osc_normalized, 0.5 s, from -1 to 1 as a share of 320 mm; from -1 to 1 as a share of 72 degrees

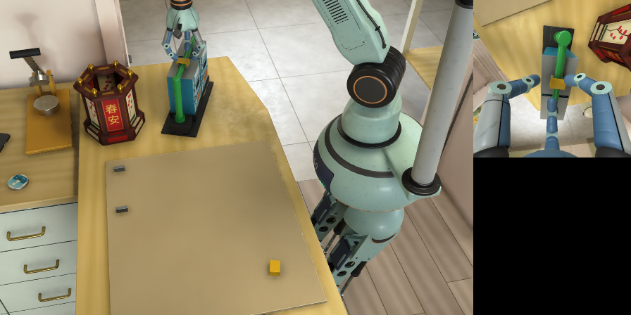R 426 -313 231, -1 0 -100, 71 -70 -1, 45, tips 0 -30 146, 26 16 146, -27 15 147. Base. Camera 524 940 1046, -14 -70 -70, -98 19 1

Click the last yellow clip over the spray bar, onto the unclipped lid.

[-0.065, 0.343, -0.028, 0.005, -0.002, 0.296, 0.39, 0.000, 0.002, 0.002, -0.001, -0.001, 0.000, 0.005, -0.002, 0.002, 0.000, 0.000, 0.000]
